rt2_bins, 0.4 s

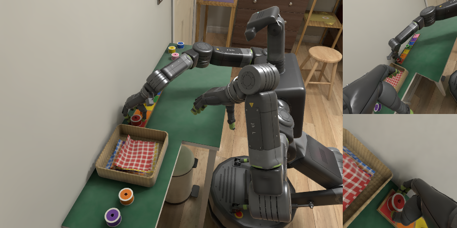R 627 173 858, 0 0 -100, 99 14 0, 45, tips 16 15 124, 24 76 125, 6 75 126, -10 43 56, -22 41 51. L 286 336 1083, 0 0 -100, -86 52 0, 96, tips 15 12 123, 21 -106 124, 4 -106 125, -13 -107 122, -28 -104 102. Base. Camera 290 914 1598, 17 -73 -67, -97 -23 -1

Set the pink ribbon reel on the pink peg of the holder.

0 128 128 128 128 128 128 94 127 123 128 128 134 128 128 135 128 128 126 134 128 126 132 128 128 128 128 128 128 0 128 128 128 128 128 128 128 128 128 128 128 128 128 128 128 128 128 128
